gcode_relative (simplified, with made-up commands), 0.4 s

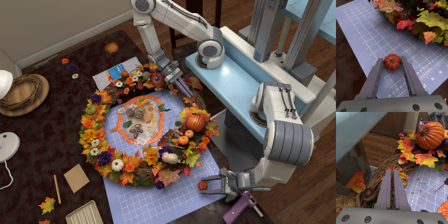R 430 -134 86, -20 82 -53, 97 23 0, 5. L 617 243 27, 57 -50 -65, -66 -75 0, 41. Camera 781 459 987, -20 -52 -83, -85 51 -12

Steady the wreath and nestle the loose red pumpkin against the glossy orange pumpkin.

T1 G91 G1 X0.2 Y0.1 Z-0.9 A0.0 B0.0 C0.2 S4.9
T2 G91 G1 X26.0 Y-8.6 Z59.9 A9.3 B6.1 C10.0 S36.4
